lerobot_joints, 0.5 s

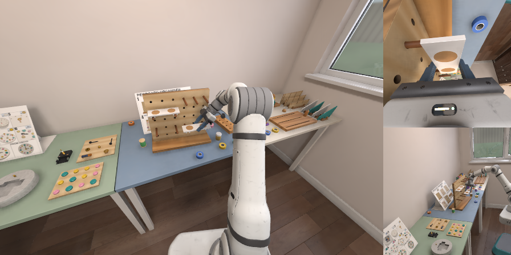R joints 9 33 83 39 79 -122, 635 53 152, -7 64 -77, -99 -16 -5, 57. Torso joints 368. Base. Head -5 37. Camera 10 142 614, 80 -7 -60, -9 -100 0
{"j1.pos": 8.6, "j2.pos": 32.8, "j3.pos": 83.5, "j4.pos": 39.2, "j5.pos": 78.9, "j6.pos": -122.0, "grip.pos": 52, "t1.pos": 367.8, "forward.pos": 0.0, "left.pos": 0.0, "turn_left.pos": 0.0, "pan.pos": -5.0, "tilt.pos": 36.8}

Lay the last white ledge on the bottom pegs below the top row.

{"j1.pos": 8.5, "j2.pos": 33.7, "j3.pos": 83.3, "j4.pos": 39.4, "j5.pos": 78.2, "j6.pos": -122.5, "grip.pos": 43, "t1.pos": 367.8, "forward.pos": -0.1, "left.pos": 0.0, "turn_left.pos": 0.0, "pan.pos": -5.0, "tilt.pos": 36.8}
